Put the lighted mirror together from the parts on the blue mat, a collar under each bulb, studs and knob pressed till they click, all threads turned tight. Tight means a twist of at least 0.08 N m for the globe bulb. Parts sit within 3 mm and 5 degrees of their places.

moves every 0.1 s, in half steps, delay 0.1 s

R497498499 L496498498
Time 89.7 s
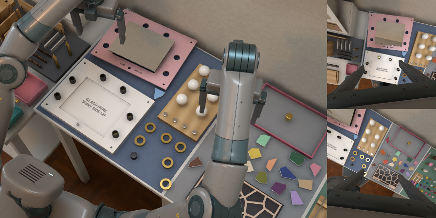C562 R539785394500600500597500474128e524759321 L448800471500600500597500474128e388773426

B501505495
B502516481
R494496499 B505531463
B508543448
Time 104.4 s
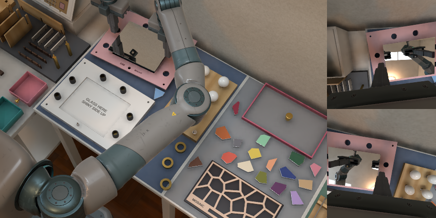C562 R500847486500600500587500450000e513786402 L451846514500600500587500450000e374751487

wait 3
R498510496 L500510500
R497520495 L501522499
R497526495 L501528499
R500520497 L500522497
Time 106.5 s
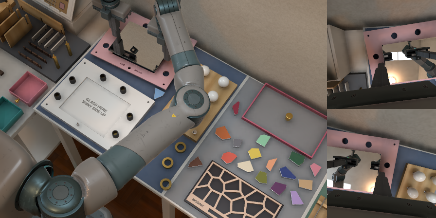C562 R499852486500600500587500450000e513789402 L452852513500600500587500450000e374756488

R488496505 L510496492
R486488504 L509488490
R486478501 L504478487
R481474491 L497474479
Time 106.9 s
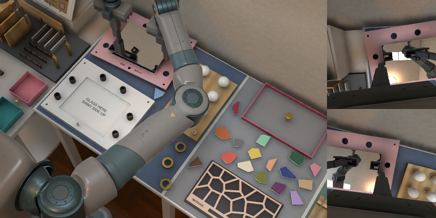C562 R499851486501600499587498450000e512789402 L452851513499600501587501450000e375756487

R470478476502502504500 L490476467
R458486457 L479486452497504497500
R447492439502502504500 L468490437
R436496424503502503500 L457494419497504497500
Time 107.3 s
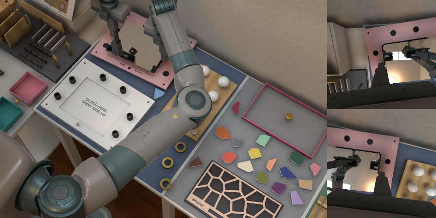C562 R496848482501600499586498449000e515789400 L450849509499600501587502450000e372752488

R429496412503504503500 L448496408500504497500
R426498406 L445498402497506497500
R424498405502504504500 L445498402497506497500
R426500406 L444498401
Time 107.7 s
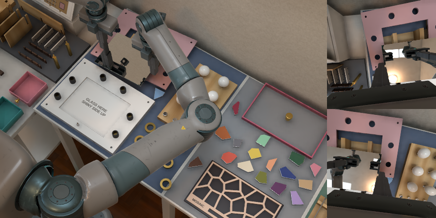C562 R486849467502600500585498447000e521792391 L440849496499600502585502448000e363746490

R424498405499504504500 L444500401497504497500
R424498405 L442498403497504497500
R424496405500504503500 L444498404496506499500
R424500405502504504500 L444498401
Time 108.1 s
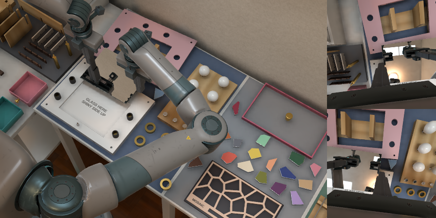C562 R474849450502600499584498445000e525796385 L429849480499600502584502446000e355742491

R427502408502504504500 L445500405497506497500
R435506417502504504500 L451506413
R444512431 L462510428497504497500
R458518451 L473518446
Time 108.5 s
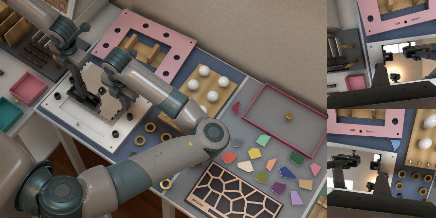C562 R463850433502600500582499443000e526800381 L419850464499600502582502443000e351739490

R470524470 L484524461
R479528484 L493528475
R485528492 L498528485
R490518499 L501520490
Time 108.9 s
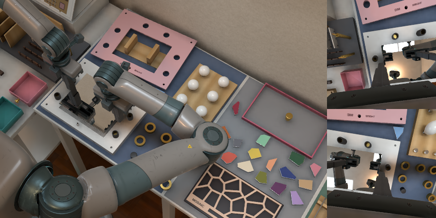C562 R458855426501600499582499442000e525804380 L414855457499600501582502443000e352743491

R492508500 L504508493
hold
hold
hold
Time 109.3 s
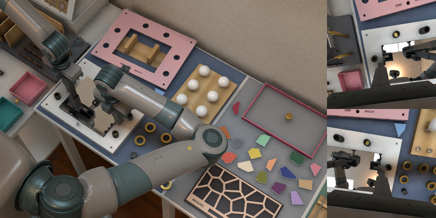C562 R458857425501600499582499443000e525805379 L414857457499600501582502443000e353744492

R493498505e503492500 L504498493
R495498506503498503500e506482500 L504500493497498497500
R495500506e504480501 L504500493
Re504482501 L504500493
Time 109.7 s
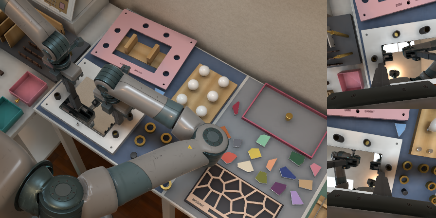C562 R458857426501600499582499443000e526804379 L414858457499600501582501443000e353744492

R495498503 L503500494
R496496502 L501498496
L501498496
hold
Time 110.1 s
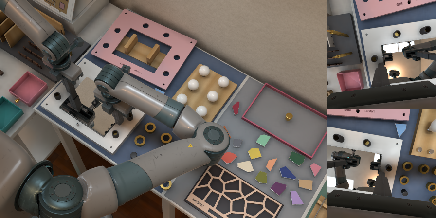C562 R458858426501600499582499443000e526802379 L414858457499600501582501443000e352744492

hold
R496500499501498501500 L501498493
L501500493499498499500
R497500500 L500500494
hold
R499500499 L498500496
hold
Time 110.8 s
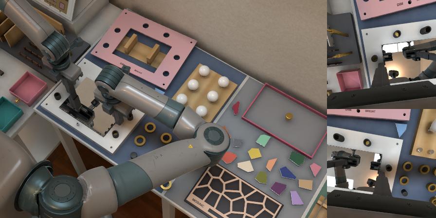C562 R458858426500600500583500444000e527802379 L414858457500600500583501444000e352745492

R500500497 L497500497
hold
R503500497 L496500499
hold
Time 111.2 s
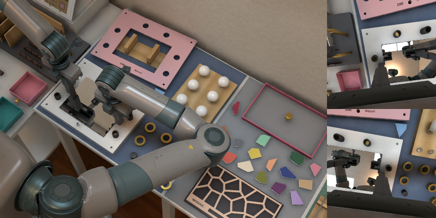C562 R458858426500600500583500444000e527802378 L413858457500600500583500444000e351745492

R504500496 L493500502
R505500494 L492500503
hold
hold
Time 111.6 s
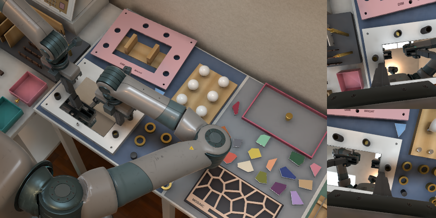C562 R459858425500600500583500444000e527802377 L413858457500600500583500444000e350745492

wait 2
R500492497 L497492500
R500488497 L497486500
R500486500 L499486499
R496492502 L503492494
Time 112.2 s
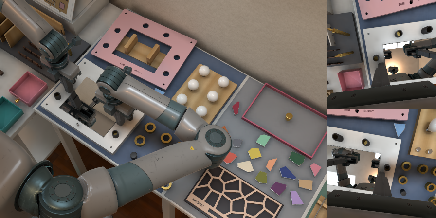C562 R459857425500600500583500444000e528801377 L412857457500600500583500444000e349744492

R479496511 L519496485
R466498520 L536498478e546498490
R469498520 L531498480
R484498509 L516500488
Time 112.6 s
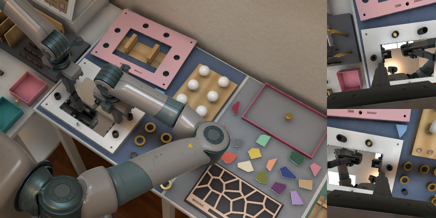C562 R455856427500600500583500444000e525801382 L416856455500600500583500444000e355743491

R494502500 L503502494
R497506497 L499506499
R499508499 L499508499
R500508500 L499508499
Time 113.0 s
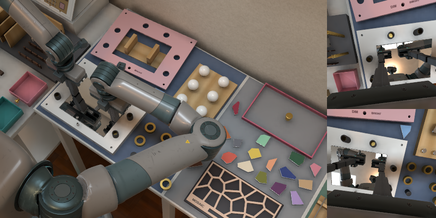C562 R454857428500600500583500444000e524802383 L417857454500600500583500444000e356744491

hold
hold
R497504500 L497504500
R496504502 L496504502
R497504503 L497504503
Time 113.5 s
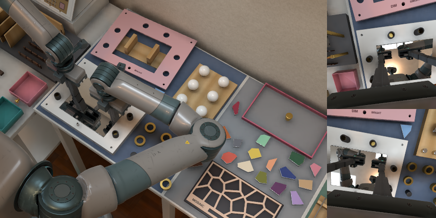C562 R454857428500600500583500444000e524802383 L417858454500600500583500444000e356744491

hold
R500504503 L500504503
R503504503 L503504503
R503504500
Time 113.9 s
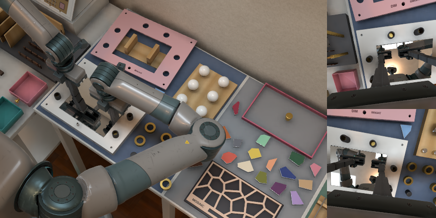C562 R454857428500600500583500444000e524802383 L417858454500600500583500444000e356744491

L503504500
R501504496 L503504497
L501504496
R500504494 L500504494
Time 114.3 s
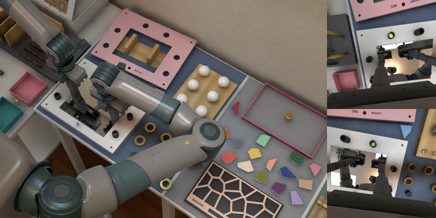C562 R454857428500600500583500444000e524802382 L418858454500600500583500444000e356744491

R498504493 L498504493
R497504495 L495504493
R494504495 L494504495
R494504497 L494504497
